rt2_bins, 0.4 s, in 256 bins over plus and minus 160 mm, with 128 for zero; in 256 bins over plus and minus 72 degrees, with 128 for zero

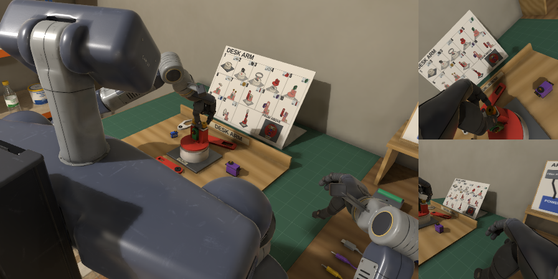R 382 -329 150, 29 53 -80, 95 -3 33, 68, tips 15 5 124, 24 89 125, 6 88 125, -10 40 66, -22 39 59. L 575 77 145, 0 1 -100, -92 40 1, 9, tips 15 -31 125, 15 -65 124, 7 -45 64, -9 -41 56, -22 -42 51. Base. Camera -221 -310 657, 76 35 -55, 43 -90 3

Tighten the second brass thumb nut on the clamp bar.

0 128 127 128 128 128 128 74 128 128 128 128 128 128 128 128 128 128 128 128 128 128 128 128 127 128 127 127 180 239 127 128 128 128 130 128 128 129 137 127 129 136 128 130 135 128 128 128
